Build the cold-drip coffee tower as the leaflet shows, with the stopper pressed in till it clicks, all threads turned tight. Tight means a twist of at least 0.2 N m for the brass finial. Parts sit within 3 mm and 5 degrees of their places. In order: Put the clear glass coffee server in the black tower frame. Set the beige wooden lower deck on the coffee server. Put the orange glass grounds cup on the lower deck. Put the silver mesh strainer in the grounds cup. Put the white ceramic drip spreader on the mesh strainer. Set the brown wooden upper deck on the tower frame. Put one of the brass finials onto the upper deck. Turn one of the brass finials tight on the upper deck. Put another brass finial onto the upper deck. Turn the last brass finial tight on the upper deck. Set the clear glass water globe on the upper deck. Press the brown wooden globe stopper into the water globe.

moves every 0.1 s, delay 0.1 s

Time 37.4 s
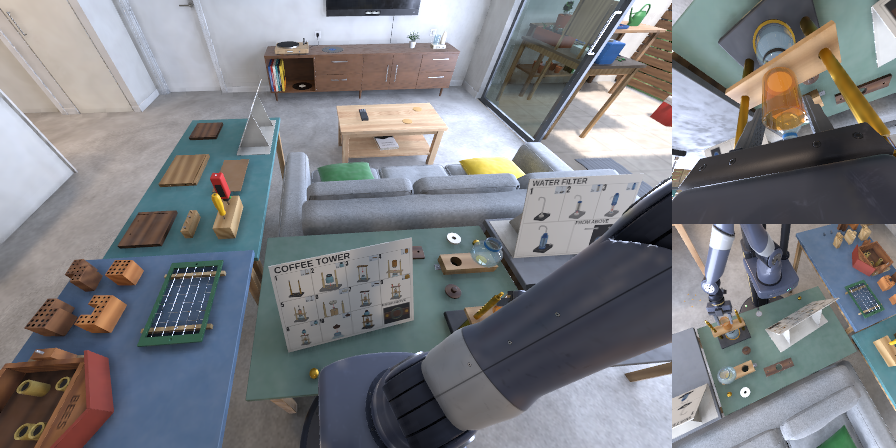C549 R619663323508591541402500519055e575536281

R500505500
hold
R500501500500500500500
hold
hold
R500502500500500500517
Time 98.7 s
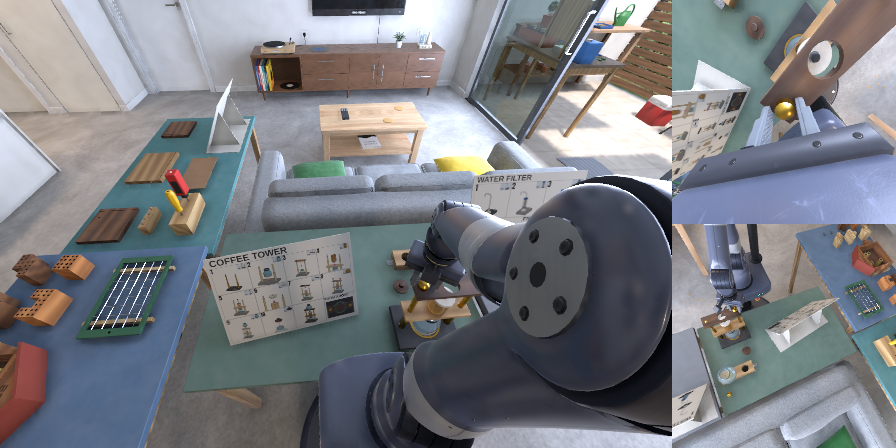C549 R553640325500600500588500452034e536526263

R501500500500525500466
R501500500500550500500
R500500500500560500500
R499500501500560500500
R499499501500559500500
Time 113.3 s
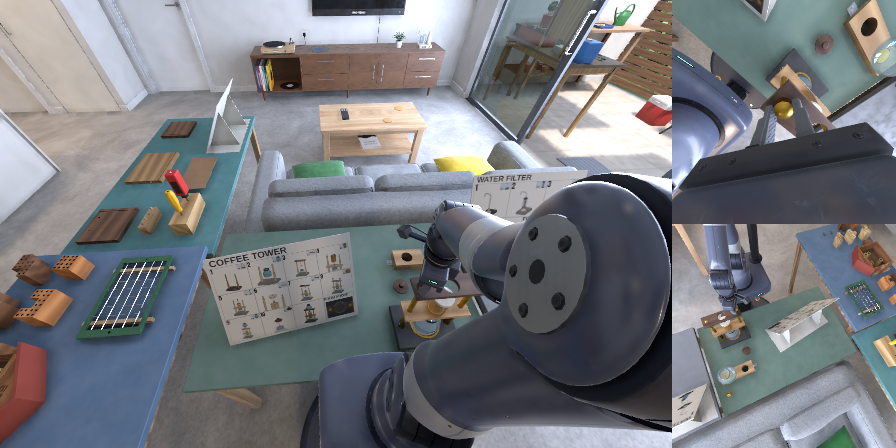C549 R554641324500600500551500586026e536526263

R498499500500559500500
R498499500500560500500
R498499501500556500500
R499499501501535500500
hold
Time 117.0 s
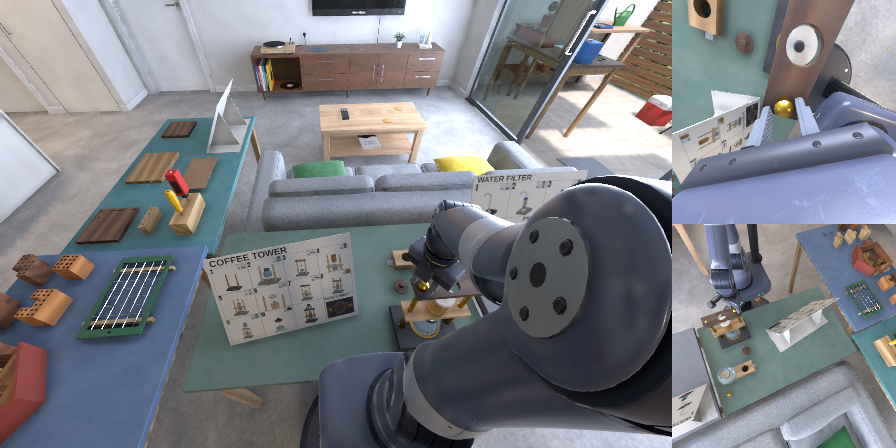C549 R553640324500600500571500429034e536526263

hold
R500500500500500500500
R501500500500504500466
R501500500500523500500
R500500500500543500500
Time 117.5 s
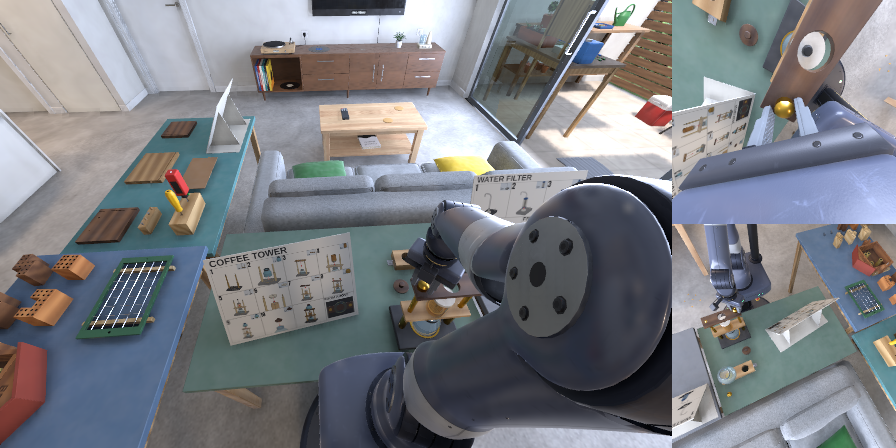C549 R553640324500600500574500432027e536526263

R499500501500552500500
R499499501500554500500
R499499501501554500500
R500499501501555500500
R500499500500555500500
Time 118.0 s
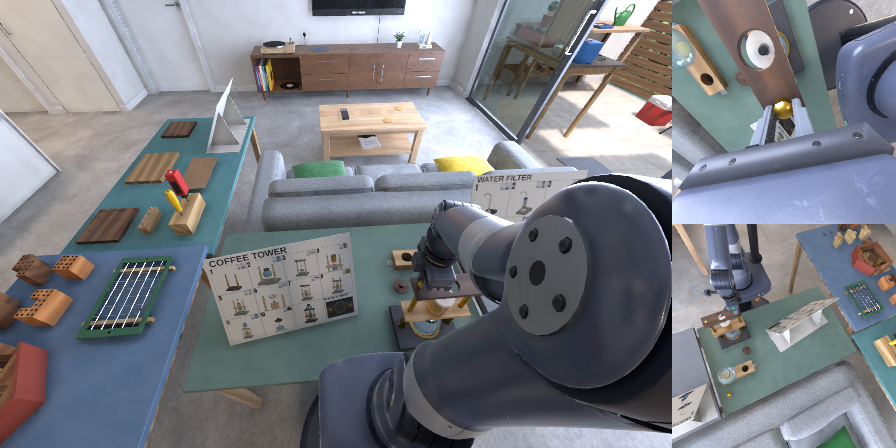C549 R553640325500600500485500401026e536526263

R500499500500554500500
R500499500500555500500
R500499500500555500500
R500499500501555500500
R500499500501554500500
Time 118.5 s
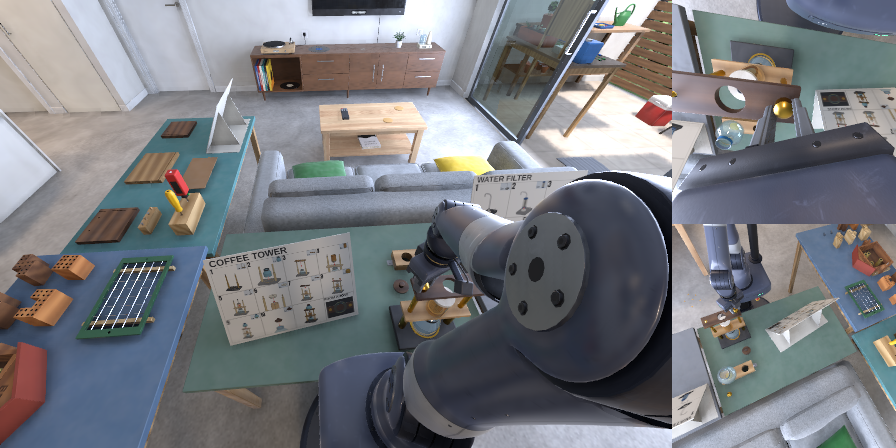C549 R553640325499600499408499462026e536526264

R500499500500554500500
R500499500500555500500
R500499500500554500500
R499499499500554500500
R499499499500555500500
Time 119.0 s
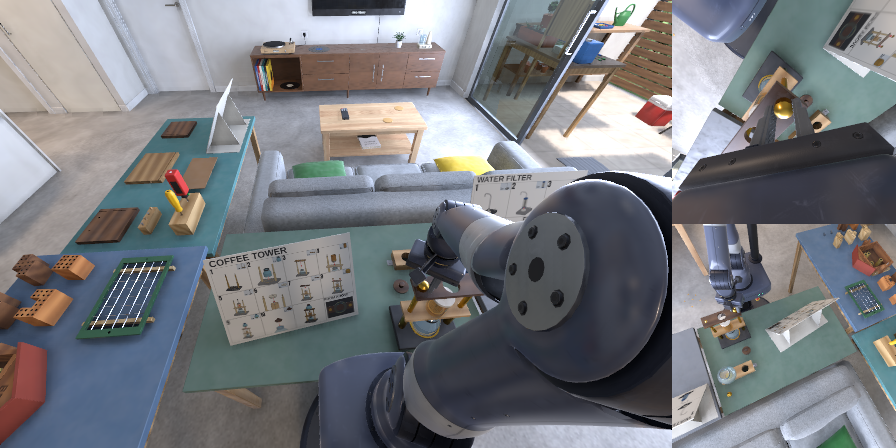C549 R554641325499600500419500558026e536526264

R499499500500556500500
R500499500500555500500
R500500500501556500500
R500500500500555500500
R500500500500552500500
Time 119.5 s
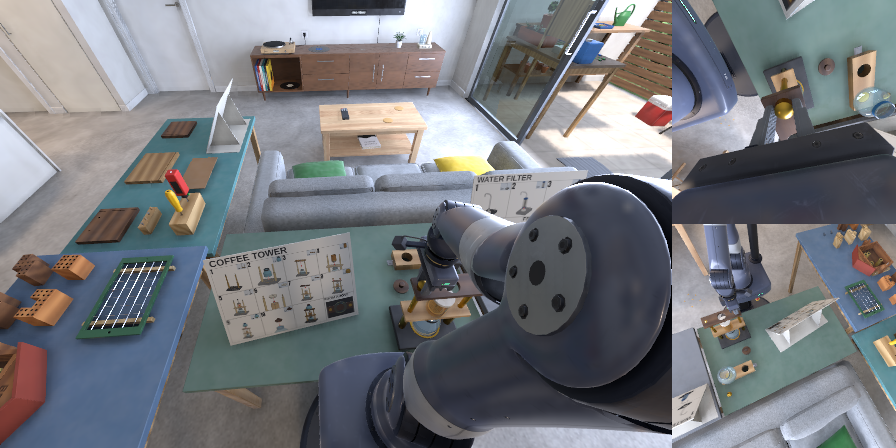C549 R553640325499600500508500600027e536526263

R501500499500532500500
hold
hold
hold
R500500499500522500500
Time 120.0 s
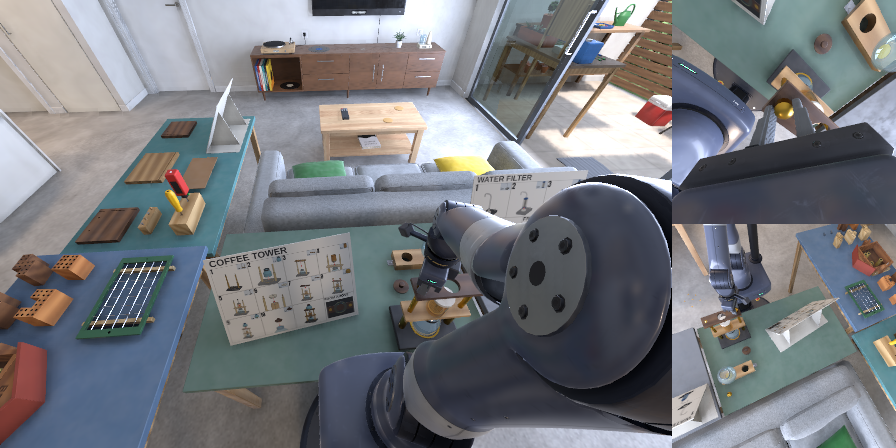C549 R554640325499600500545500589026e536526263

R500500499500540500500
R500500499499530500500
hold
hold
hold
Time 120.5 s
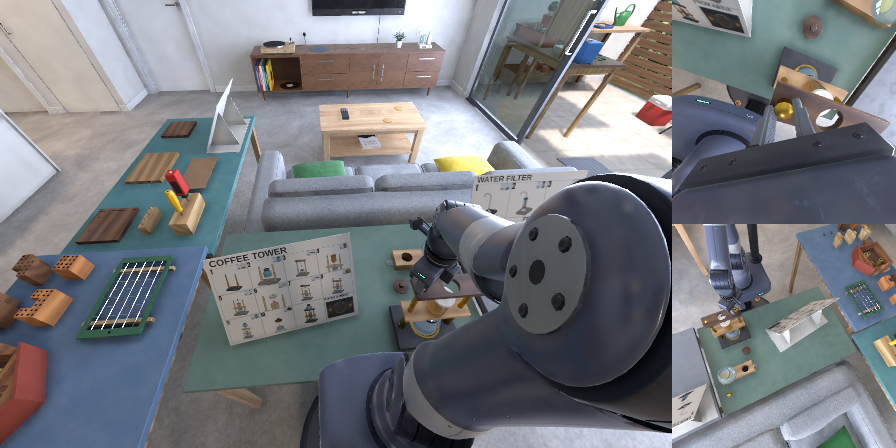C549 R554640325499600500575501566026e536526263

R500500499500512500500
R500500499500522500500
R500500499500517500500
hold
hold
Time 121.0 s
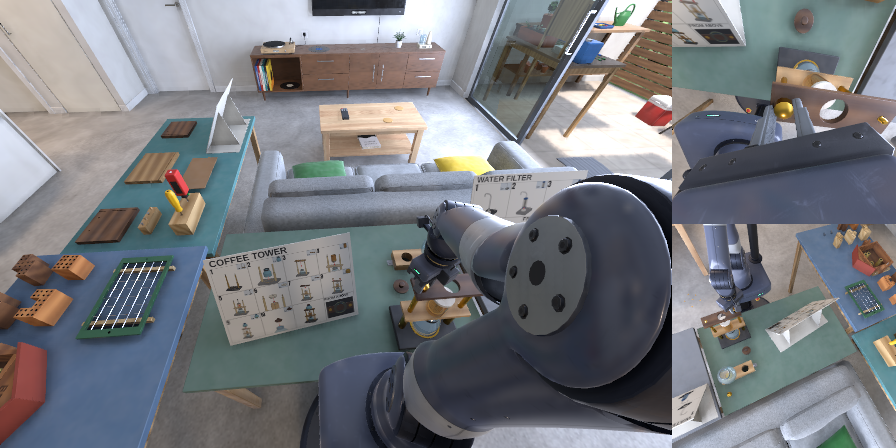C549 R554640324499600500587501549027e536526263

R499500500500500500516
hold
R500499500
hold
hold
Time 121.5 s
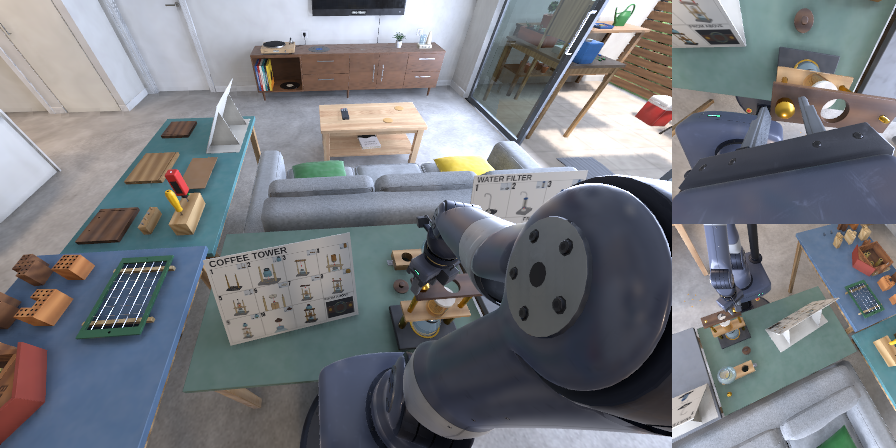C549 R553640324500600500587501549042e536526263

hold
R501487500500500500505
R502475503500497500500
R510475517500484500500
R519483533500470500500
R525497545499464500500
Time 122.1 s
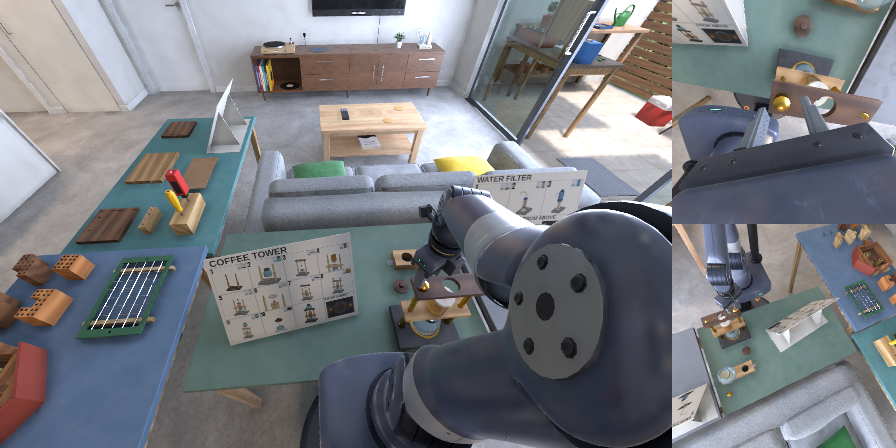C549 R555632328500600500582500558047e536526261

R527507552499463500500
R527515553500465500500
R525520552501468500500
R523523551501470500500
R522525550500472500500
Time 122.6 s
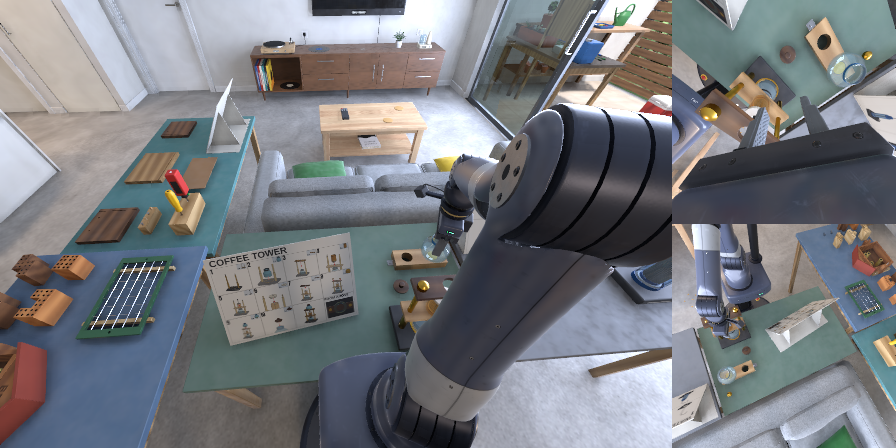C549 R569636354499600499529501596047e546530289

R523526551500473500500
R523527551501473500500
R522527550501473500500
R522527550501474500500
R522529549501474500500
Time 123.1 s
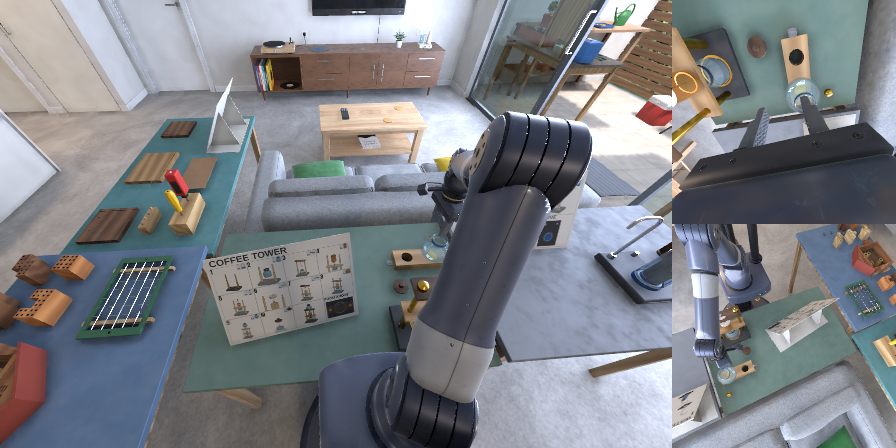C549 R581651382499600499478501598047e556545316

R522532546501475500500
R522537543501477499500
R522540538501479499500
R521546532501481500500
R520549526501485500500
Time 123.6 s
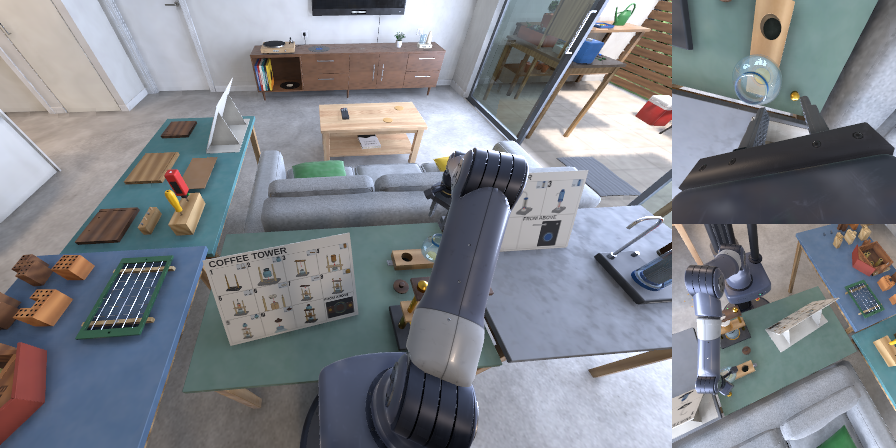C549 R593670406499600499438501578047e566571337

R518551518501489500500
R514549511501493500500
R508541505501497499500
R503529501501499499500
R500514500
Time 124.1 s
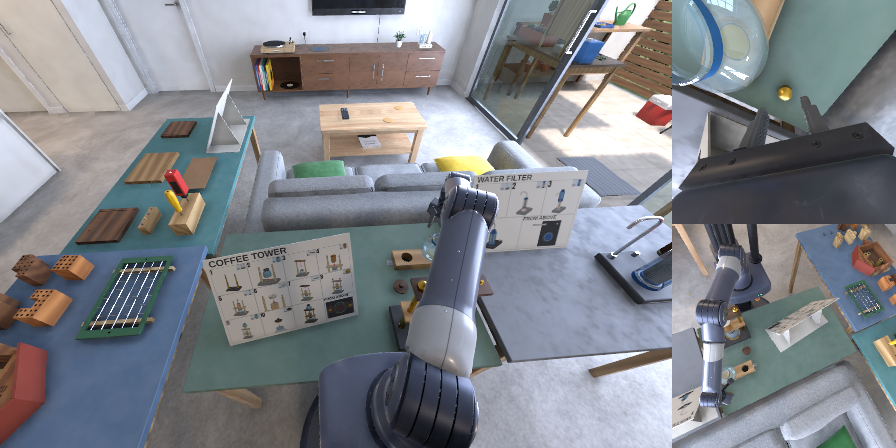C549 R601696415499600499424500565047e572598346

R500503500
hold
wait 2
R500499499
R500499498
hold
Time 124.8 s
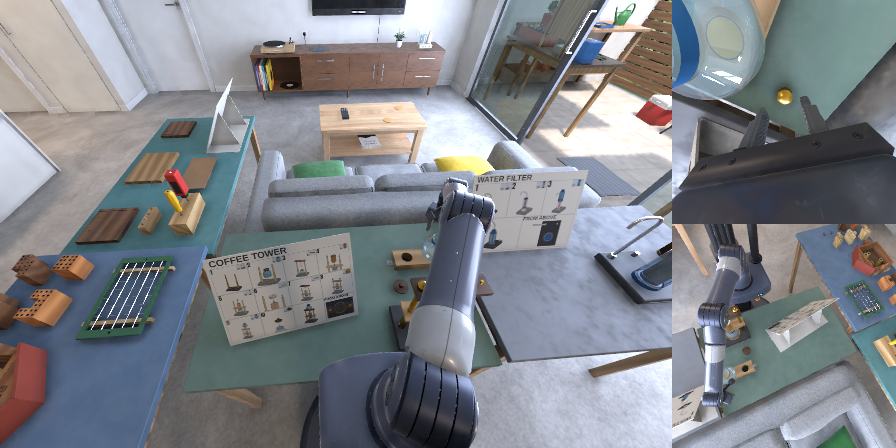C549 R602700415500600500424500565047e572601346

hold
hold
R499507499
R499515499
R499519500
R499519500
